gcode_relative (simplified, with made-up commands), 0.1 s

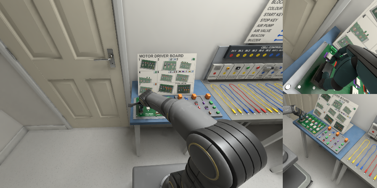R 467 131 41, 2 9 -100, 100 -3 2, 15, tips 14 19 91, 15 58 91, 5 37 58. Base. Camera 23 154 550, 74 -5 -67, -6 -100 0

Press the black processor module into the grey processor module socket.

G91 G1 X0.7 Y-0.7 Z-0.2 A0.0 B0.0 C0.0 S12.6
